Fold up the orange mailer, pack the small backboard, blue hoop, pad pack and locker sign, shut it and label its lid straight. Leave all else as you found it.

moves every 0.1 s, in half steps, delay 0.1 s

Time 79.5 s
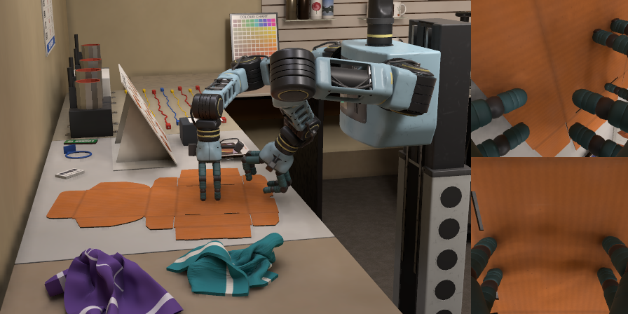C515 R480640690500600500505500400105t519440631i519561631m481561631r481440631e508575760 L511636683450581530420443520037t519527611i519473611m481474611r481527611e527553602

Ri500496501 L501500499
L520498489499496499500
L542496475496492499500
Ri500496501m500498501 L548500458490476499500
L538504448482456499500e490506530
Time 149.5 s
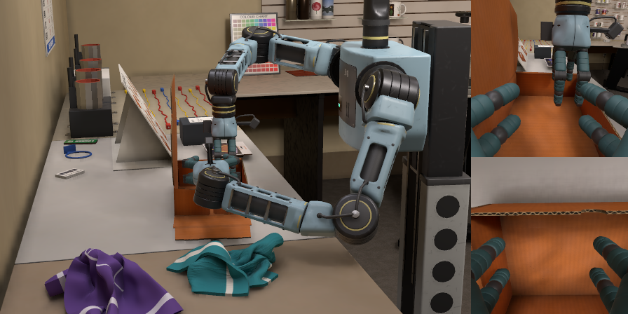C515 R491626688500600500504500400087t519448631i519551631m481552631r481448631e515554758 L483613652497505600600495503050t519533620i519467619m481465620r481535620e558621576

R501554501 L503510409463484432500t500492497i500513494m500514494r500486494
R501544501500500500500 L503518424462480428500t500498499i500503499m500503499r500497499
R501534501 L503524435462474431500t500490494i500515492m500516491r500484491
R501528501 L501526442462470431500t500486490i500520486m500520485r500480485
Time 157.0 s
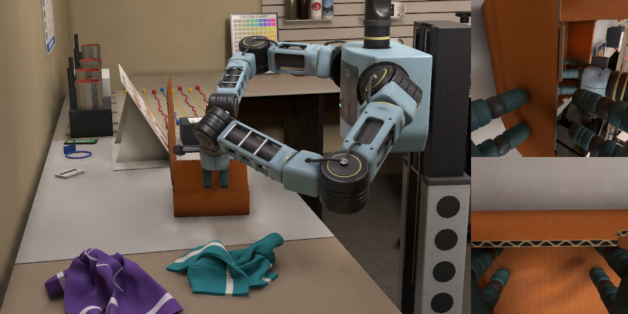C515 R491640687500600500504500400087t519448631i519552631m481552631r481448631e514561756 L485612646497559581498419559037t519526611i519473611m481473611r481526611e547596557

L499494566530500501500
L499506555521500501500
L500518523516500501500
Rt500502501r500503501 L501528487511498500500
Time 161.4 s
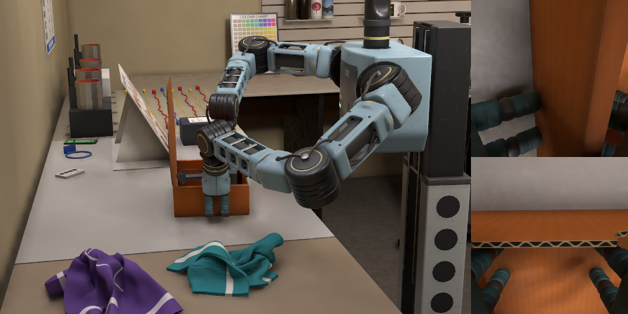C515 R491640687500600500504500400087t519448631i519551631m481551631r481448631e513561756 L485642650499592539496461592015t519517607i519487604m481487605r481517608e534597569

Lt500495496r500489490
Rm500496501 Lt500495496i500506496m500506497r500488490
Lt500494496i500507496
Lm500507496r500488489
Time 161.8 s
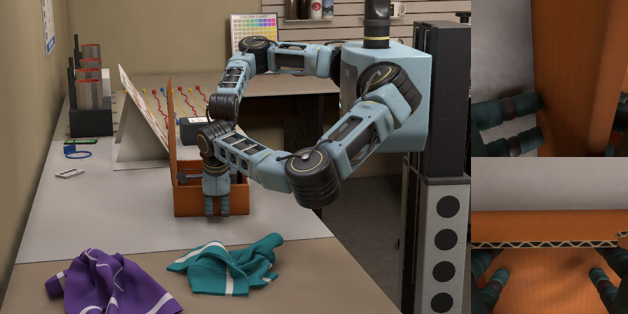C515 R491640687500600500504500400087t519448631i519551631m481551631r481448631e514561756 L485642649499592539496461592013t519516607i519487604m481488605r481516608e534597569

Li500508495r500488489
Lt500495496m500508496r500488489
Lt500495495i500508494m500508495r500488489
Rt500502501 Lt500495495i500508494m500508495r500488489
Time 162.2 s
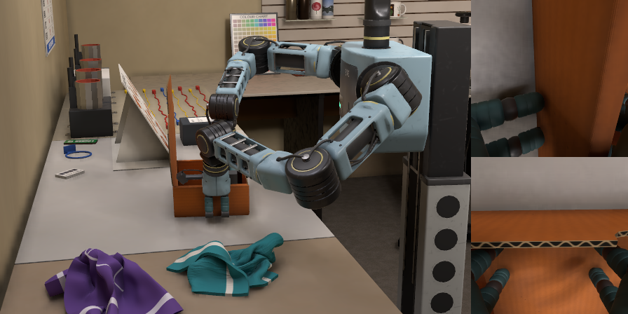C515 R491640687500600500504500400087t519448631i519551631m481551631r481448631e514561756 L485642649498592540496460592010t519514606i519489604m481489605r481513607e534597569

Rm500497501 Li500508494
Ri500500501r500502501 Lt500495495i500509493m500508494r500489489
Lm500509493
Li500509493r500489489
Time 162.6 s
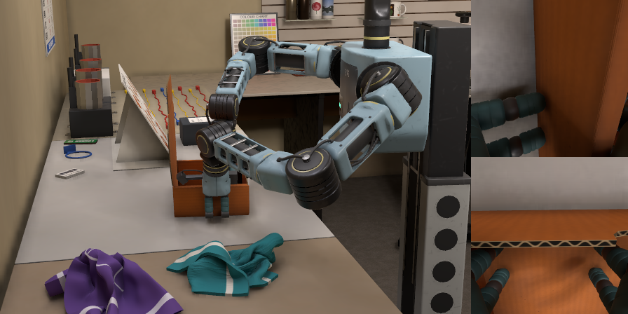C515 R491640687500600500504500400087t519448631i519551631m481551631r481448631e514561756 L485642649498592540496460592007t519513606i519490604m481489604r481512606e535597568

Rt500503501 L500498503489500500500t500495495m500510493
Rm500498501 L500500500473500499500
Rr500503501 L500502500462502499500t500497497i500507495m500507495r500491491
Ri500501501 L500502500458502497500
Rt500502500i500501500r500502500 L500498500482502499500t500495495i500510492m500510492r500488489
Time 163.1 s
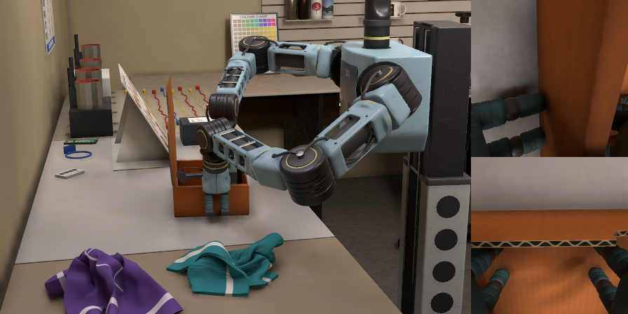C515 R491640687500600500504500400087t519448631i519551632m481551631r481448631e514561756 L485642649499596529496471596006t519512606i519490604m481490604r481511605e531596572

Rt500505501i500493501m500492501r500508501 L500492497514500500500
Rt500510501i500485501m500485501r500516501 L500490500535500501500i500510491
Rt500513501i500480500m500480500r500520501 L500488503540500503500
Rt500511501i500483501m500483501r500517501 L499490504528500503500
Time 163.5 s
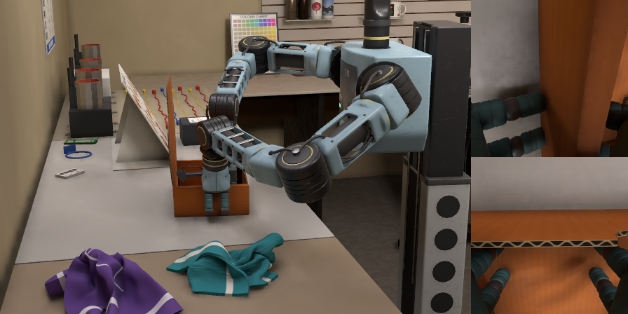C515 R491640687500600500504500400087t519448631i519551632m481551632r481448631e514561756 L485642648499597526496474597005t519511606i519491604m481491604r481511605e531596572

Rt500508500i500488500m500489500r500511500 L499490504t500495494r500487487
Rt500502500i500495500m500496500r500505500
Rt499500500i500498500m500499500r500501500 Lm500510492
Rt500499500i500500501m500501500r500499500 Li500510492
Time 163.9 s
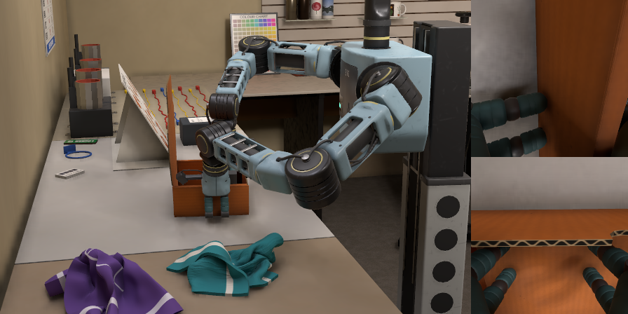C515 R490640687499600500504500400075t519454631i519545631m481545631r481455631e514560756 L485642649498592540496460592006t519513606i519491604m481490604r481512607e534597569

Rt500498500i500501500m500502500r500498500
Rt500497500i500502500m500503500r500497500
Ri500503500m500504500
Rt500496500i500504500r500496500 L501494504504502501500t500496495i500507494m500507494r500489488
Rm500505500 L501500504513502501500t500498497i500504497m500504498r500492492
Rr500495500 L501506504518502501500t500500499i500501499m500501500r500495494
L501514504518500501500t500501499i500501500m500500501r500497495
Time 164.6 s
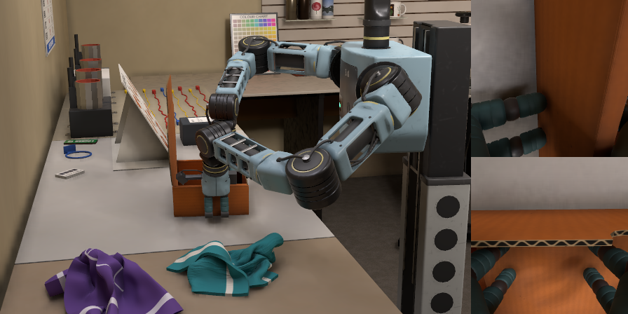C515 R490640687500600500504500400076t519454631i519546631m481545631r481455631e514560756 L485642649498591541496459591007t519513606i519490604m481490604r481512607e535597568

L500520503513500501500t500502500i500499501m500499502r500497496
R503520506 L501526501i500498502m500498503r500497496
Ri500504500 L501528501504500499500i500497503m500497503r500498497
L501530501t500501500m500498502r500499499
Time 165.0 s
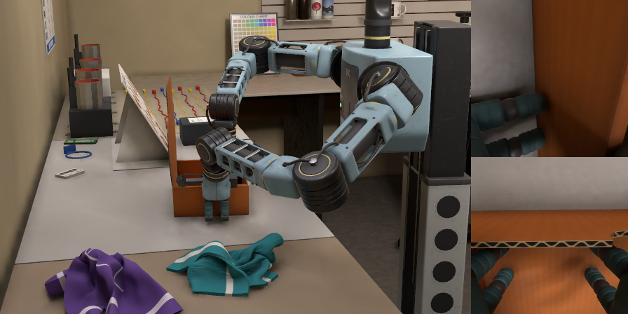C515 R491640687500600500504500400077t518454631i519546631m481546631r481452631e513561756 L485642650497587549497451587011t519516607i519489603m481489604r481514606e537598566

L501532501t500502500i500495503m500496502r500503501
Lt500503501i500495503m500496502r500503502
L501530499
L501530499504500499500
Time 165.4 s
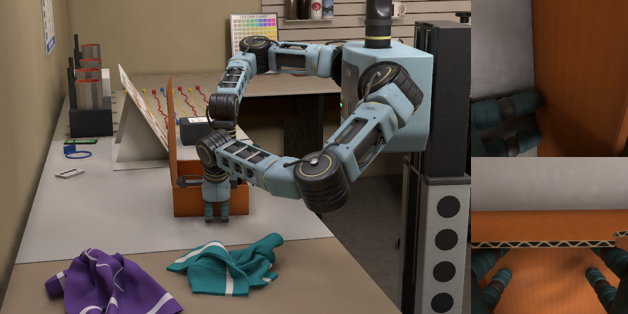C515 R491640687500600500504500400077t518454631i519547631m481547631r481450631e513561756 L485643650497587550497450587018t519519607i519485606m481485606r481517606e538599567

hold
hold
L501530499503500497500
hold
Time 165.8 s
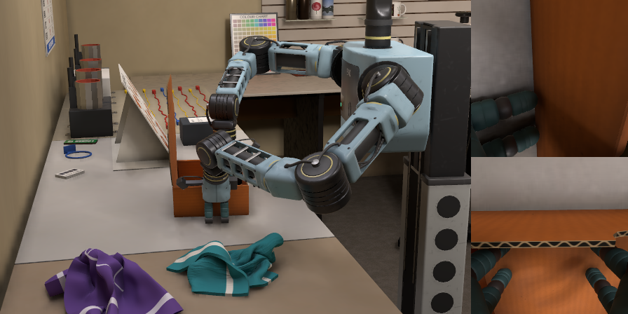C515 R491640687500600500503500400077t518454631i519547631m481547631r481450631e513561756 L485643650497586551497449586021t519520608i519483607m481483607r481519607e538599566

L501530499504500499500
hold
L503530497504500499500
hold
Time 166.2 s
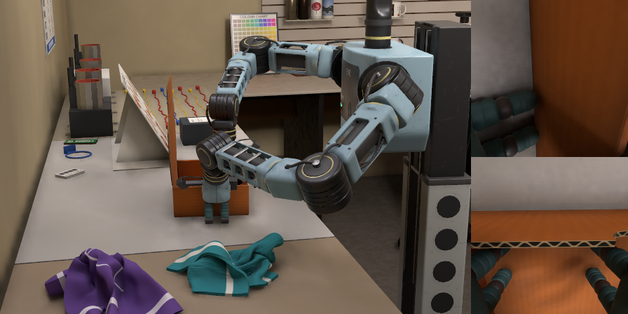C515 R491640687500600500503500400077t518454631i519547631m481547631r481450631e513561756 L485643650497585553497447585022t519520608i519483607m481483607r481519607e539599566

hold
hold
L501526496499500499500
L501512496490500499500
L501496496483500497500r500499500
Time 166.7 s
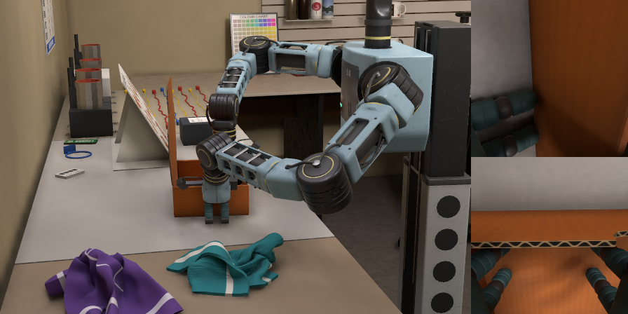C515 R491640687500600500503500400077t518455631i519548631m481548631r481450631e513561755 L485643650497585553497447585022t519520608i519483607m481483607r481519607e539599566

L501478496479500499500r500499500
L501458499476500499500t500502500i500498500m500498500r500502500
L503434500473500499500t500504501i500495501m500494501r500505501
L501418499473500499500t500506502i500493502m500492502r500507502
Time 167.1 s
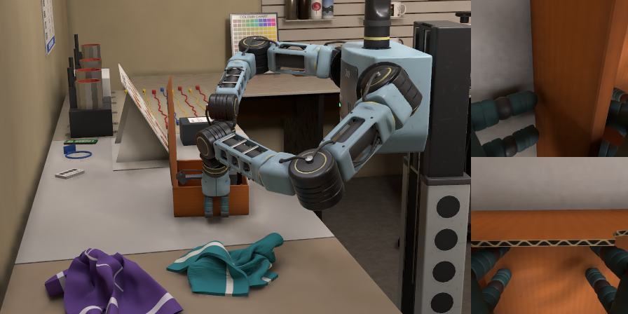C515 R491640687500600500504500400077t518454631i519547631m481547631r481450631e514561756 L485641649498590544497456589021t519520608i519483607m481483607r481518607e535597568

L500408497470500499500i500493502m500493502r500506502
L499414496473500499500i500495502m500495502r500504502
L500444497t500501501
Lm500499501
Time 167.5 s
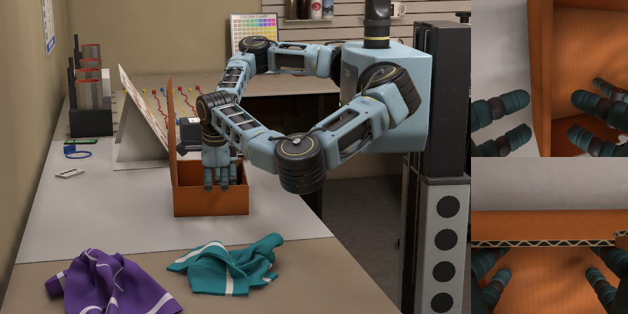C515 R491640687500600500504500400077t518454631i519547631m481547631r481450631e513561756 L485625648498596528496472596034t519525610i519475609m481475609r481525609e528589572

L500494500
hold
hold
L513492473517500500500t500501501i500499501m500499501r500501501
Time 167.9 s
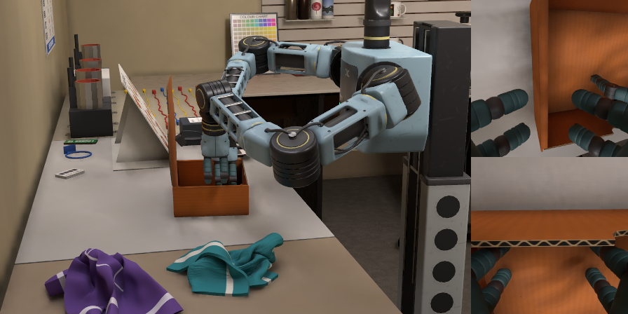C515 R491640687500600500504500400077t518454631i519547631m481547631r481450631e513561756 L485622648499597525496475597035t519526610i519475610m481474610r481526610e526588573

L527484442540502500500
L544474402564502501500
L547468383576502503500
L507470385571500503500
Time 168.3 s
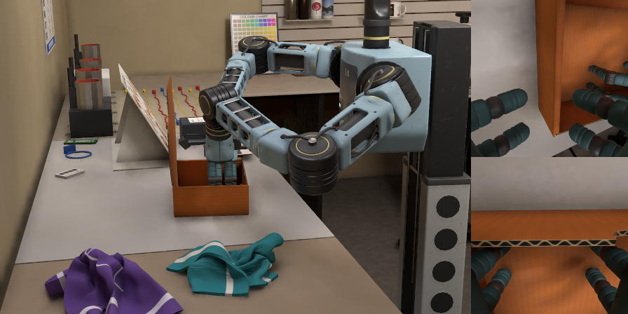C515 R491640687500600500504500400077t518454631i519547631m481547631r481450631e513561756 L489619640499590543497457590037t519527611i519474610m481474611r481526611e537589560

L453478405557500503500
L398490435535500501500
L370500463
L367506486
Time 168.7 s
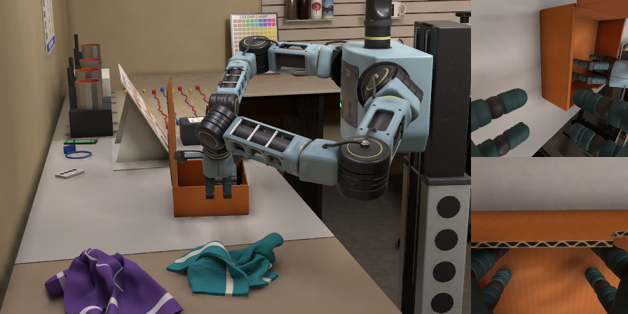C515 R491640687500600500504500400078t518453631i519547631m481547631r481450631e514561756 L485615623498570572498428570037t519527611i519474611m481473611r481526611e553587550

L380510504
L408510521
L435510531
L465508527
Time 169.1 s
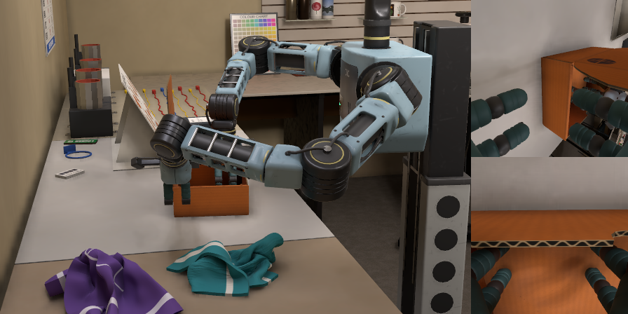C515 R491640687500600500504500400078t518454631i519547631m481547631r481450631e514561756 L464616622499567574498426567037t519527611i519474611m481473611r481526611e537591561

hold
L496502507
hold
hold
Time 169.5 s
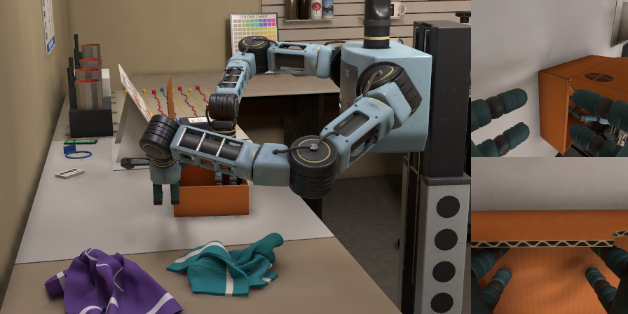C515 R491640687500600500504500400078t518454631i519548631m481547631r481450631e513561756 L459617625498568573498427568037t519527611i519474611m481473611r481526611e533591565

hold
hold
L499500516
L497500531
L499500549
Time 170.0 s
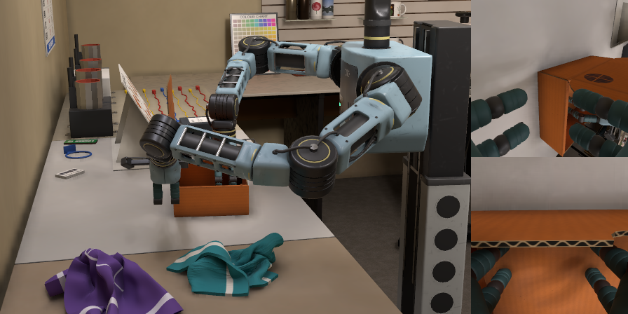C515 R491640687500600500504500400078t518454631i519548631m481547631r481450631e513561756 L459617626498568573498427568037t519527611i519474611m481473611r481526611e533591565

L501500555
L506502545
L511500528
L524500513
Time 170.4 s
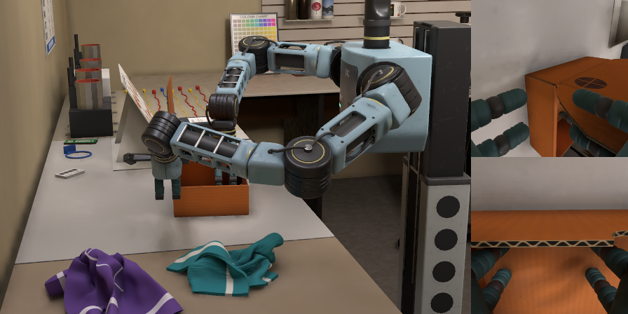C515 R491640687500600500504500400078t518454631i519548631m481547631r481450631e513561756 L460617634498568573498427568037t519527611i519474611m481473611r481526611e531591568

L535500504
L545500506
L549500507
L551500517
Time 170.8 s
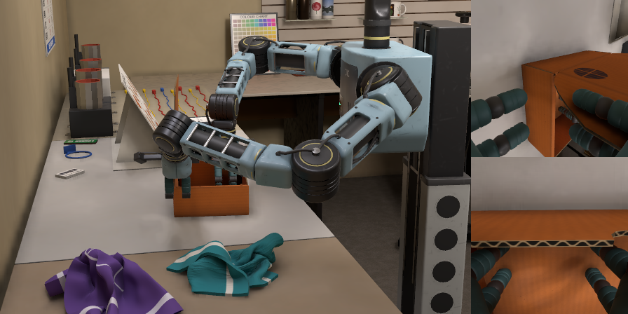C515 R491640687500600500504500400078t518454631i519548631m481547631r481450631e513561756 L465617635497568573498427568037t519527611i519474611m481473611r481526611e535592565

L550500527
L548500540
L542500548
L535502561t500504502
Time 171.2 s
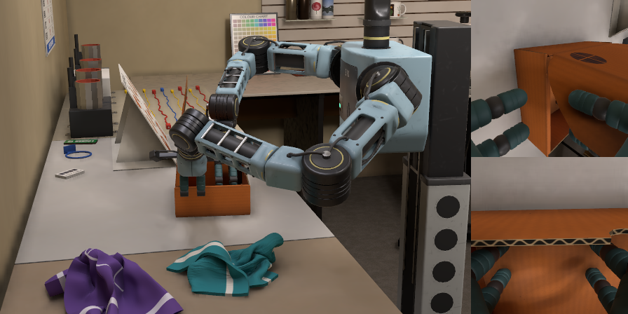C515 R491640687500600500504500400080t519452631i519548631m481547631r481449631e514561756 L473617639496568573498427568032t519522608i519474611m481473611r481526611e540593561

L527504572500502497500t500507504
L513504583499496496500t500509505
L500504588499488496500t500510505
L484504583499480496500t500512506r500501500
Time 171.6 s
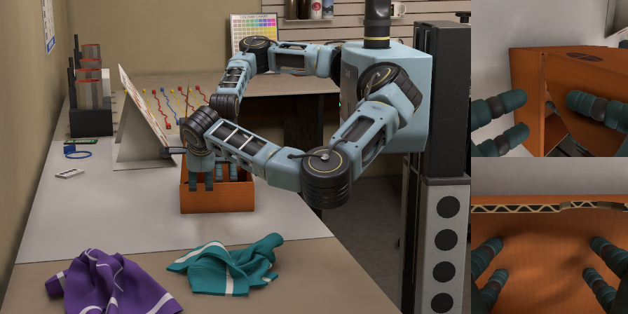C515 R491640687500600499504499400085t519446630i519548631m481543631r481447630e514561757 L476616648492567573494426567031t519521607i519474611m481473611r481526611e540594562

L473504575497476497500t499513506
L463504562497474497500t500513507r500501500
L459504550496472499500t500513506
L455504531497478500500
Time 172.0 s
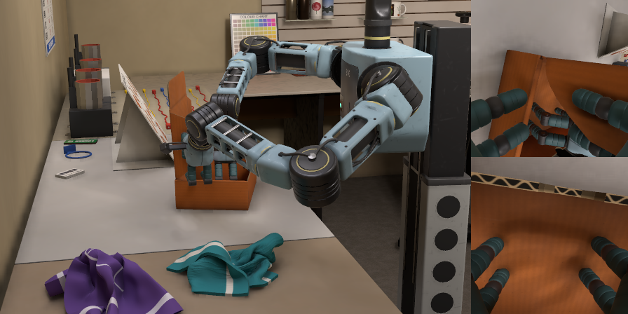C515 R491640688499600499503499400086t519447630i519549631m481540630r481448631e514561757 L471616659481567571483426565037t519526611i519474611m481473611r481527611e535596567

L459508521499486499500
L462504510t500504502i500501500m500502500r500499500
L473502501t500494497i500508497m500508497r500492497
L511502494497506500500t500488494i500514493m500514493r500486493
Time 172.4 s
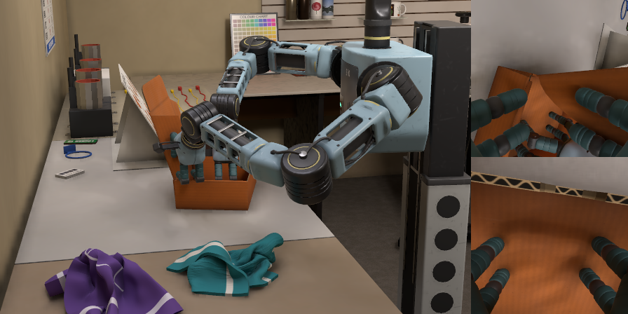C515 R491640688499600499503499400086t519447630i519550631m481540630r481448631e514561757 L465617662475568569477426564040t519530614i519474611m481474611r481526611e531596571

L548502486497512500500t500485492i500517490m500517490r500483490
L566502470499520499500t500502499i500494502m500494502r500507502
L564500453500522500500t500507502r500513506
L548500443500518500500r500518508
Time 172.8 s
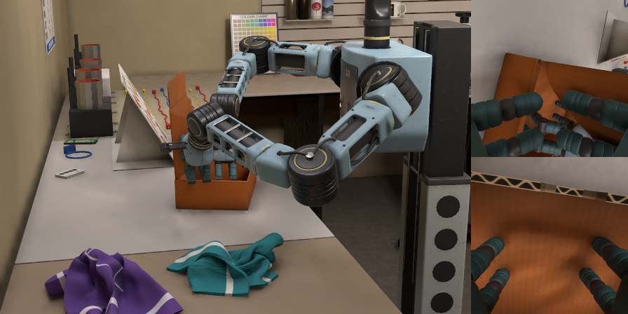C515 R491640688499600499503500400086t519448630i519550631m481540630r481448631e514561757 L472617659480568571482427566020t519520608i519484606m481484606r481517606e534596568

L534502438i500493503
L523502438r500502501
L521502442
L542500452r500499499
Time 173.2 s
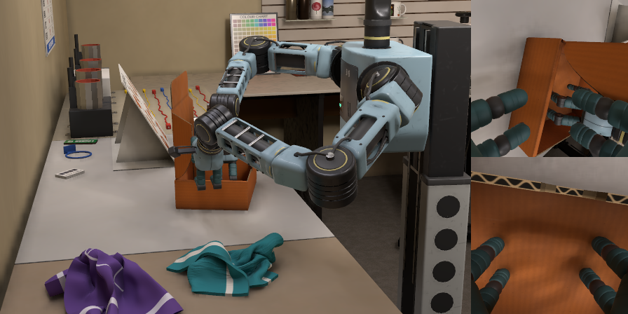C515 R491640688499600499503499400086t519448630i519550631m481540630r481448631e514561757 L478617648484568572486427567036t519526610i519474611m481474611r481528612e542594560

L562500463
L554500480
L530502490
hold
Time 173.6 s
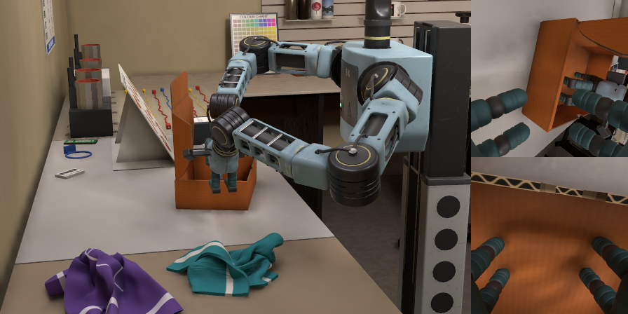C515 R491640688499600499503500400086t519448630i519550631m481540630r481448631e514561757 L487617643484568571486427567036t519526610i519474611m481474611r481527611e551591552

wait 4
L499500499
hold
hold
R501498499t500500501i500502501m500511501r500500501
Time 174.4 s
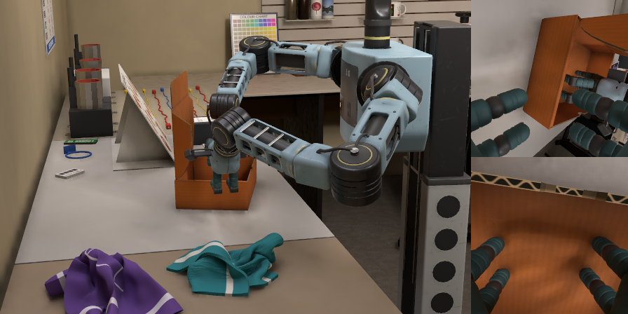C515 R491640688499600499503500400086t519448630i519550631m481540630r481448631e514561757 L488617642485568572486427567036t519526610i519474611m481474611r481527611e551591552

R503480497t500495501i500508501m500517501r500494501
R508478483501506499500t500489501i500514501m500523501r500488501
R518480470500514500500t500487500i500514500m500518500r500487500e492486480 L496498501500504500500
R524492465500520500500 L459498510497522500500
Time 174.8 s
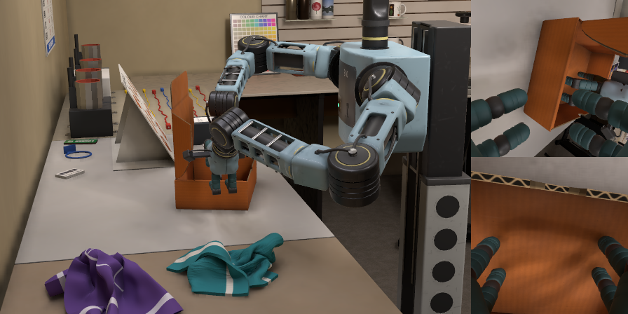C515 R491638687500600500503500400097t519443632i519556632m481554632r481443632e514560756 L487617642485568572486427567036t519526610i519474611m481474611r481527611e552591552

R521498465500520500500 L417500521497542500500
R514502472500516500500 L394502530500550500500
R510504479500512500500r500499500 L404502531501548499500
R507508482 L441498523501532501500
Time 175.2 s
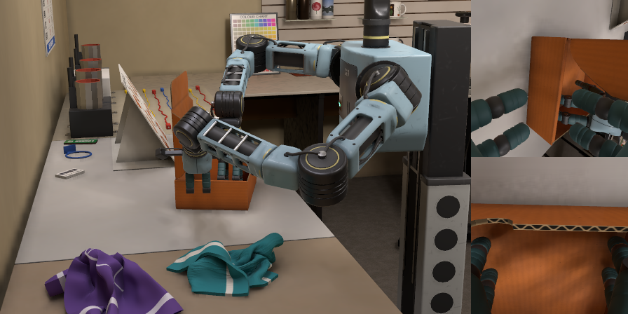C515 R494637680500600500490500400112t519434631i519566631m481566631r481434631e512559751 L473617645502568573501427568036t519526610i519474611m481474611r481527611e539594562

R506510483
R504514487
R503516494
R501520499
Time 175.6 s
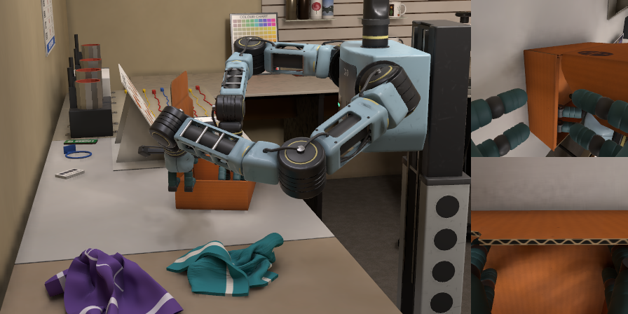C515 R495639677500600500488500401112t519434631i519566631m481566631r481434631e510560748 L468617647509568573509427567036t519526610i519474611m481474611r481527611e530593571

R501520501 L501500504
R501516501 L511500514
Rt499501500r500501500 L523500525
L528502531
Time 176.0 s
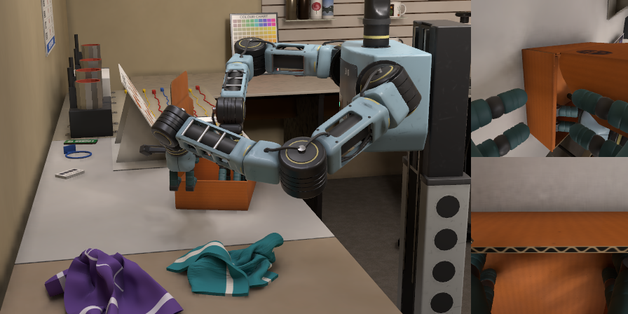C515 R495640677499600500488500401112t519433631i519566631m481566631r481433631e510561748 L470617648509568573509427568036t519526610i519474611m481474611r481527611e530593571

Ri500500499m500500499 L530502533
L530502533
Rr500502501 L528500537
Rt499502501m500501500 L524498541t500501501
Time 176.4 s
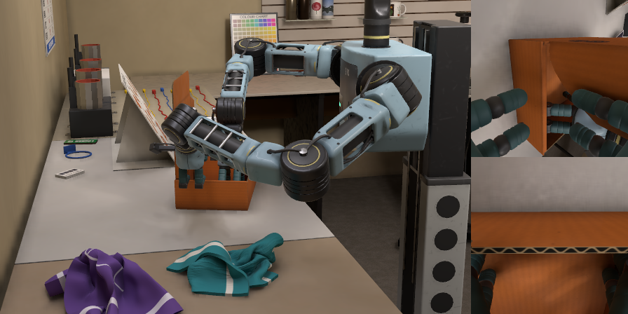C515 R495640677500600500488500401112t519433630i519566631m481566631r481433630e510561748 L475617654509568573509427568036t519526610i519474611m481474611r481527611e531594571

L518498547
Rt500503501r500503501 L510500549500492500500
L506500548500486500500
Rt500503501i500500501 L503500534
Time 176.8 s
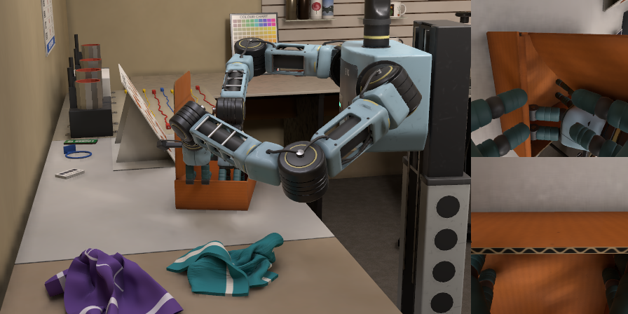C515 R495640677499600500488500401112t518433631i519566630m481566631r481433631e510561748 L477617661508568573508427568036t519526611i519474611m481474611r481527611e530595573

Rr500503501 L501500518500494500500
hold
Rt499503502r500503502 L500500503t500502501
Ri500499501
Rr500504502
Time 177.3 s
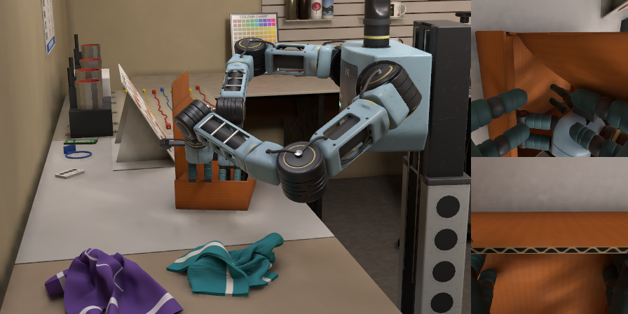C515 R495640677499600500488500401112t519433631i519567631m481566631r481433631e510561748 L477617665504568573504427568036t519526611i519474611m481474611r481527611e530596574

R501514501500500500500m500500501 L497500508500496500500
Rt500504501 L492500525500488500500
L484500538500482500500
L477500542500478500500
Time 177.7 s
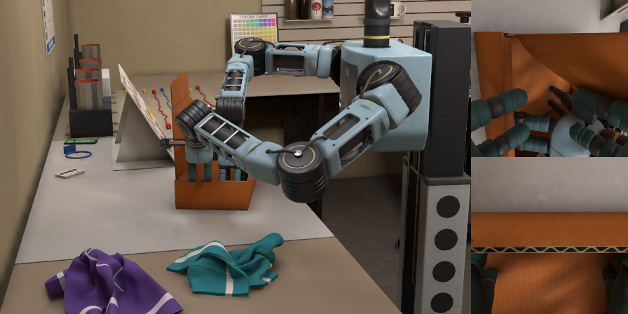C515 R495640677500600500488500401112t518434631i519566631m481566631r481434631e510561748 L477617666502568573502427568037t519526611i519474611m481474611r481527611e529596574

L472500540500476500500
Ri500498500 L466500534499474501500
L466500528499476501500
Rm500499499 L466500520t500502500
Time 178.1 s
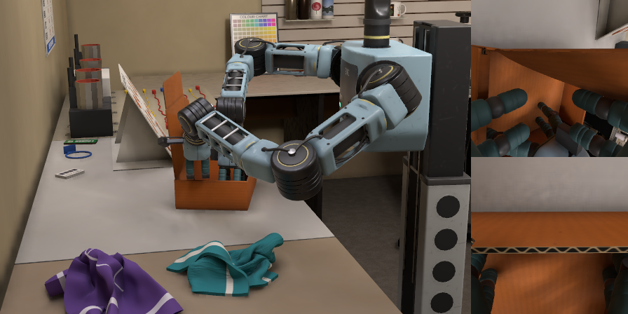C515 R495640677499600500488500401112t519434631i519567631m481567632r481434631e510561748 L472617673492568573493427568037t519527611i519474611m481474611r481527611e527596578

L467500513500490500500
L469500506
L494500497500500500500
Rr500504501 L534500486500508500500
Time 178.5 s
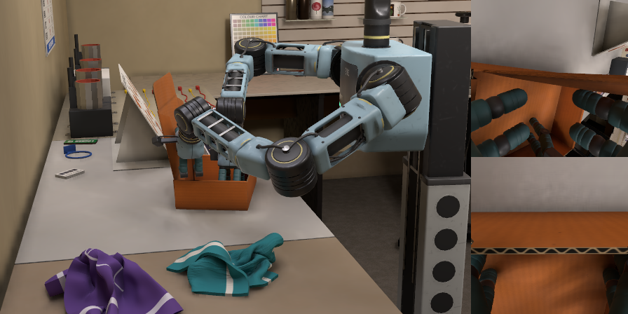C515 R495640677499600500488500401112t519434631i519567631m481567631r481434631e510561748 L467617676487568572488427567037t519527611i519474611m481474611r481527611e525595582

Ri500497501 L561500467500514500500
Rm500498501 L564500450500522500500
L549500439500522500500
Ri500497502 L533502436
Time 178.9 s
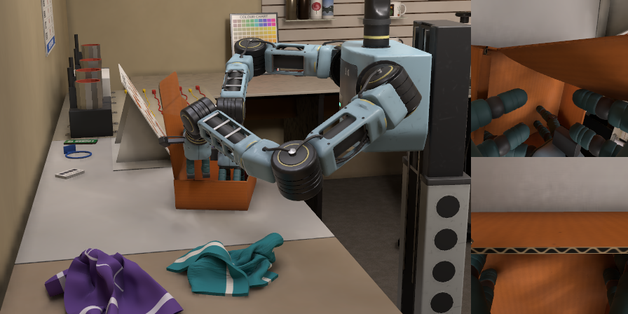C515 R495640677500600500488500401112t519434631i519567630m481567630r481434631e510561748 L472617673490568572491427568037t519527611i519474611m481474611r481527611e528596576

L521502436
Rr500504502 L514500438
Rm500498502 L525500443
Ri500496502 L551500449t500501500
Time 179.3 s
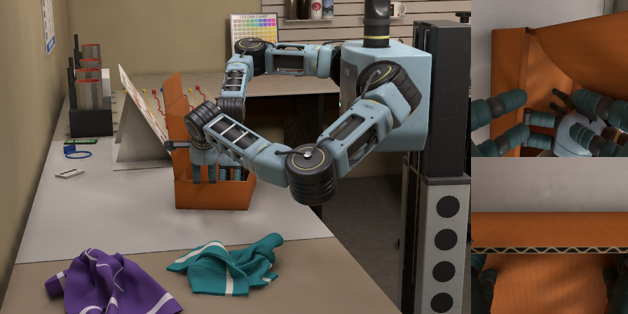C515 R495640677500600500488500401112t519434631i519567631m481566630r481434631e510561748 L478617660495568573497427568037t519527611i519474611m481474611r481527611e534595568

Rt499503502 L559500463t500501500
L542500477t500500499
Lt500499500
Rr500505502 Lt500499500
